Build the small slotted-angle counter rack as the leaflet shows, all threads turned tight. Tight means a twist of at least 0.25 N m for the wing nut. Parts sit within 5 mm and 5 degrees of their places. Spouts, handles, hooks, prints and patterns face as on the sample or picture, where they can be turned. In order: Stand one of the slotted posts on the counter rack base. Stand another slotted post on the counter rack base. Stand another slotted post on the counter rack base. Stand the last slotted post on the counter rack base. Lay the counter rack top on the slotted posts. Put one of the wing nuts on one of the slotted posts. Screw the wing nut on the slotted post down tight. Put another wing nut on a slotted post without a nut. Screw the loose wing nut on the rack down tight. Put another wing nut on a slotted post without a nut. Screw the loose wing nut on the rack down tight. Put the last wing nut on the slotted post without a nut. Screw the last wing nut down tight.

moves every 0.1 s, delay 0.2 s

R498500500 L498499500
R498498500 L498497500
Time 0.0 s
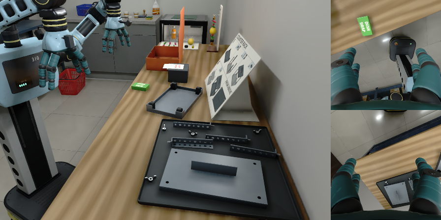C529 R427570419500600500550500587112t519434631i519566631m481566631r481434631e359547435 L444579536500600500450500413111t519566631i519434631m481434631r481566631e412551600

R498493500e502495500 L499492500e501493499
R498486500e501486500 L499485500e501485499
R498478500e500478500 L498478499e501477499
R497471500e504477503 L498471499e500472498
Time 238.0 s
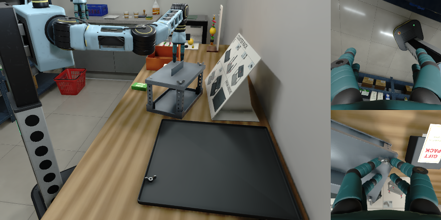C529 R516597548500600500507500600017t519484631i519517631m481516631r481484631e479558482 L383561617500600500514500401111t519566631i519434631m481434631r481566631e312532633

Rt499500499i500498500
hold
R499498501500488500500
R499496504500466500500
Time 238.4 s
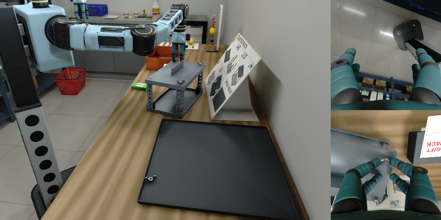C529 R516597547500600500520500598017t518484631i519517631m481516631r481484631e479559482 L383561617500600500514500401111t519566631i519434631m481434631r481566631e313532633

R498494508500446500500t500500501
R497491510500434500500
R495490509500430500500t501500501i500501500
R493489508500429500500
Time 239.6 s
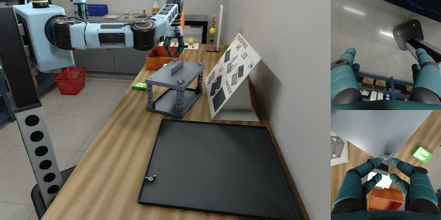C529 R510591553500600500404500471017t519484631i519516631m481516631r481484631e479555485 L382561617500600500514500401111t519566631i519434631m481434631r481566631e313532633

R493500490500429500500
R494501489500429500500
R496505488500429500500
R499511488500430500500
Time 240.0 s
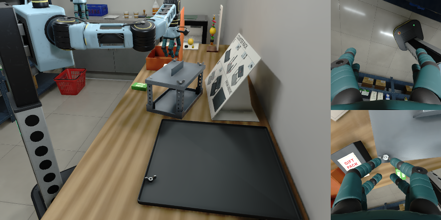C529 R507591550500600500457500410017t519484631i519516631m481516631r481484631e479555482 L383561617500600500514500401111t519566631i519434631m481434631r481566631e313532633

R500514491500455500500
R499513499500498500500
R499509505500539500500
R500504509500561500500
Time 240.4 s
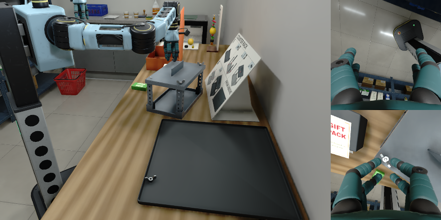C529 R507595547500600500524500403017t519484631i519516631m481516631r481484631e479556478 L383561617500600500514500401111t519566631i519434631m481434631r481566631e313532633

R502501510500569500500
R503499510500570500500
R506499508500570500500i500499500
R508499506500570500500
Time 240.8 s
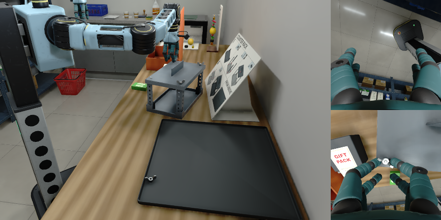C529 R507597550500600500468500405017t519484631i519517631m481516631r481484631e479557480 L383561617500600500514500401111t519566631i519434631m481434631r481566631e313532633

R509500504500571500500
R510500502500571500500t500501499
R510500500500571500500i500499499
R510499498500570499500
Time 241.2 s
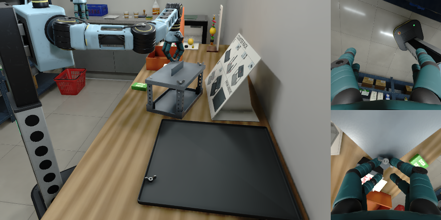C529 R509597553499600500408499460017t519484631i519517632m481516631r481484631e479557484 L383561617500600500514500401111t519566631i519434631m481434631r481566631e313532633

R510499495500570499500i500499499
R509499493500570500500
R507499491500571500500
R506499490500571500500e500498495
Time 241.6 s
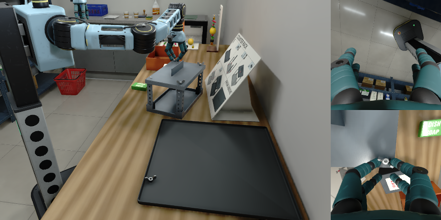C529 R514597552500600500413500550017t519484631i519517631m481516631r481484631e479558486 L383561617500600500514500401111t519566631i519434631m481434631r481566631e312532633

R504499488500571500500i500498500e500500492
R501499488500570500500
R499499490500558500500
R499499493500536500500
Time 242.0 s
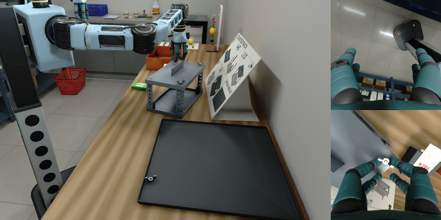C529 R516597549500600500478500598017t519484631i519517631m481516631r481484631e479558484 L383561617500600500514500401111t519566631i519434631m481434631r481566631e312532633

hold
hold
hold
Rt500500501
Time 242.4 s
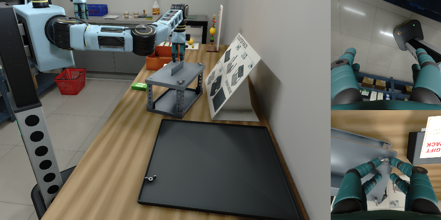C529 R516597547500600500520500598016t519484631i519517631m481516631r481484631e479559482 L383561617500600500514500401111t519566631i519434631m481434631r481566631e312532633

R499499500500496500500
R499497503500477500500i500497499
R499495506500455500500
R498492509500439500500i500499499
R496490510500432500500i500501500
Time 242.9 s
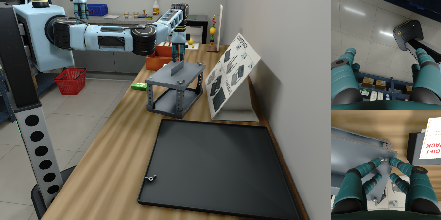C529 R516596548500600500513500599016t519484632i519516631m481516631r481484631e479558482 L383561617500600500514500401111t519566631i519434631m481434631r481566631e312532633

R494489509500430500500t500500499
R491489508500429500500
R490491505500429500500
R489494504501430499500
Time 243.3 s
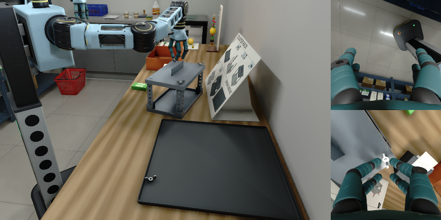C529 R515594551500600500442500581015t519484632i519515631m481516631r481484631e479556486 L383561617500600500514500401111t519566631i519434631m481434631r481566631e313532633

R489496501501430500500
R488498499500430500500
R488499497500429500500
R489500495500429500500
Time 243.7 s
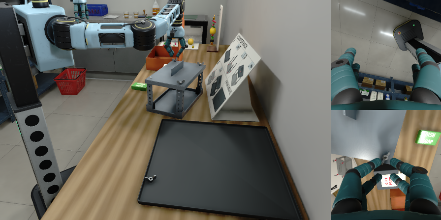C529 R512591553500600500401500512015t519484631i519515631m481516631r481484631e479555486 L382561617500600500514500401111t519566631i519434631m481434631r481566631e312532633

R490500493500430500500
R492500491500430500500
R493500489500430500500
R495502488500429500500
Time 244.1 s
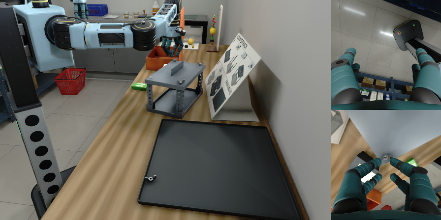C529 R508591552500600500424500435015t519484631i519515631m481516631r481484631e479555483 L383561617500600500514500401111t519566631i519434631m481434631r481566631e312532633

R498508488500429500500
R500513489500437500500
R500514495500476500500
R499511502500520500500
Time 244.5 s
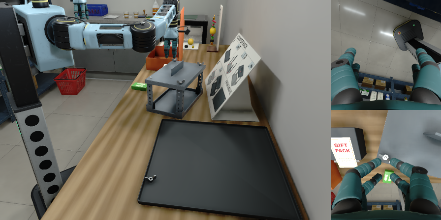C529 R506592548500600500497500400015t519484631i519515631m481516631r481484631e479555479 L382561617500600500514500401111t519566631i519434631m481434631r481566631e312532633

R499507508500553500500
R500503510500566500500
R502500510500570500500
R505499509501570500500
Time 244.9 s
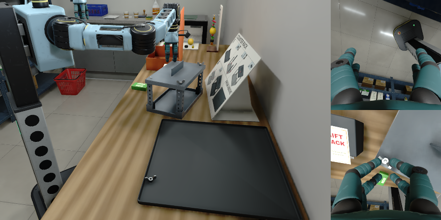C529 R507596548500600500507500400015t519484631i519515631m481516631r481484631e479557478 L383561617500600500514500401111t519566631i519434631m481434631r481566631e313532633

R507500507501570500500
R508500506500570500500
R509500504500571500500t500500501
R510499502500571500500
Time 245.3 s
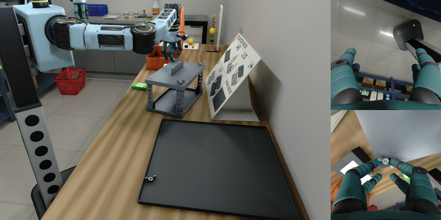C529 R508597552500600500425500433016t518484631i519516631m481516631r481484631e479557482 L383561617500600500514500401111t519566631i519434631m481434631r481566631e313532633

R510500499500571500500i500500501
R510500496500570500500
R509500494500570500500t500501500
R509500492500570500500
